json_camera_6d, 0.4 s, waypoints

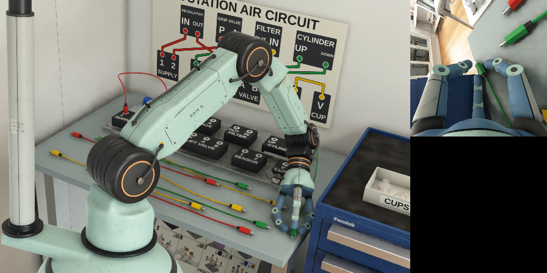R 221 225 1490, -15 89 -43, 3 44 90, 27, tips 0 -22 147, 19 10 146, -19 9 147. Base. Camera 934, 6 -87 -49
{"arm": {"position": [0.221, 0.225, 1.490], "rotation": [-0.988, -0.123, 0.094, 0.032, 0.437, 0.899], "gripper": 0.027, "thumb": [0.000, -0.022, 0.147], "index": [0.019, 0.010, 0.146], "middle": [-0.019, 0.009, 0.147]}, "base": [0.000, 0.000, 0.000]}

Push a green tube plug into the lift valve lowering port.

{"arm": {"position": [0.221, 0.232, 1.494], "rotation": [-0.988, -0.123, 0.094, 0.032, 0.436, 0.900], "gripper": 0.011, "thumb": [0.000, -0.013, 0.146], "index": [0.010, 0.006, 0.145], "middle": [-0.010, 0.006, 0.146]}, "base": [0.000, 0.000, 0.000]}
